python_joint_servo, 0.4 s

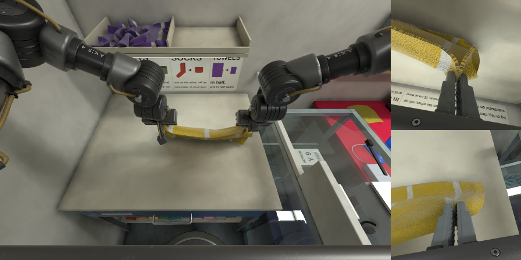R joints 107 24 -124 120 -61 -26 2, 544 -198 339, 47 -1 -88, -2 -100 1, 6. L joints 107 12 -123 114 -61 -23 7, 550 118 338, 46 -1 -89, 2 100 0, 4. Torso joints 803. Base. Head 0 52. Camera 126 0 832, 62 0 -78, 0 -100 0
right.servo_j([1.875, 0.427, -2.159, 2.089, -1.064, -0.460, 0.037])
right.gripper.move(0.006)
left.servo_j([1.872, 0.213, -2.138, 1.986, -1.063, -0.397, 0.130])
left.gripper.move(0.004)
torso.move(0.803)
base.move(0.000, 0.000, 0.000)
head.move(-0.001, 0.900)

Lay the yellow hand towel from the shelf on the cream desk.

right.servo_j([1.815, 0.399, -2.198, 2.192, -1.081, -0.536, 0.159])
right.gripper.move(0.007)
left.servo_j([1.818, 0.177, -2.176, 2.092, -1.077, -0.471, 0.263])
left.gripper.move(0.000)
torso.move(0.802)
head.move(0.000, 0.899)
